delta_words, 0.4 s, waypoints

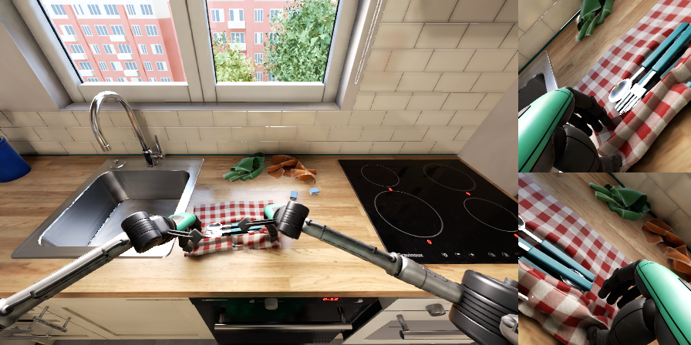R 35 536 359, -4 100 0, -14 -1 99, 38, tips 15 20 124, 21 73 125, 4 73 125, -13 74 121, -28 76 109. L -201 538 327, 3 100 -1, -14 -1 -99, 37, tips 15 -21 124, 21 -73 125, 4 -73 125, -12 -73 122, -27 -76 110. Base. Head 0 39. Camera 714, 0 64 77, 100 0 0

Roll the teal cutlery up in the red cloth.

R down 6 close 1t500500500i500500501m500501500l500500500 L down 5 away 1 tipaway 0 open 1t500500500i500500500m500500500r500500500l500500500 E501500
